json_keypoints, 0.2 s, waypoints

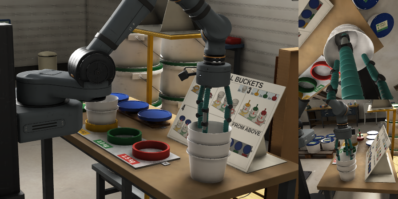R 514 -197 156, 0 0 -100, 0 -100 0, 79. Base. Camera -448 -1280 606, 55 80 -25, 83 -56 2
{"arm": {"points": [514.5, -197.4, 276.3, 513.9, -148.1, 156.3, 513.9, -246.7, 156.2]}, "base": [0.0, 0.0, 0.000]}

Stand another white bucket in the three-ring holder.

{"arm": {"points": [513.1, -197.7, 270.2, 513.7, -135.6, 150.3, 513.7, -259.3, 150.1]}}
